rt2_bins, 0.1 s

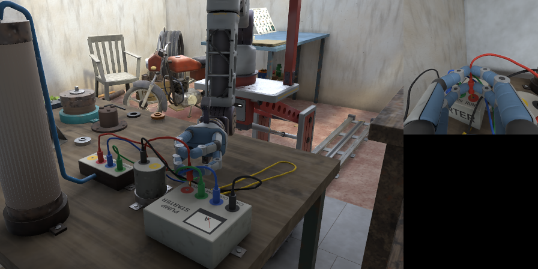R 963 336 109, 92 38 3, 38 -92 -1, 0, tips 19 -7 148, 18 8 148, -18 12 146, -18 -11 146. Camera 1405 702 395, -73 -57 -38, -61 80 -1

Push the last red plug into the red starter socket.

0 130 128 128 128 128 128 255 128 128 128 128 128 128 128 128 128 128 128 128
